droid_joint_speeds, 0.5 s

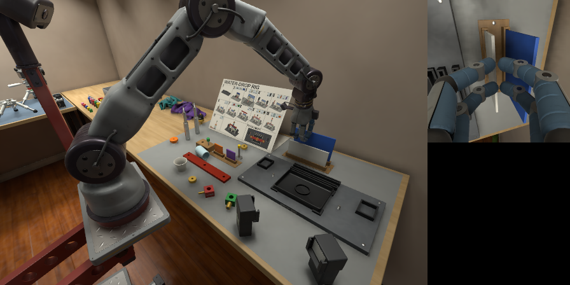R joints 15 42 85 9 39 -29, 985 -158 885, 26 3 -96, 95 13 27, 2, tips 18 -11 145, 18 7 144, -18 8 145, -18 -8 145. Torso joints 353. Base. Camera 306 -517 1291, 48 71 -52, 81 -59 -6

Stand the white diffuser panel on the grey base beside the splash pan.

[-0.01, 0.09, 0.04, 0.03, -0.13, -0.04, 0.93, 0.000, 0.008, 0.000, 0.000, -0.008, -0.001, 0.000, -0.008, 0.000, 0.000, 0.007, 0.000, 0.000, 0.000, 0.000, 0.000]
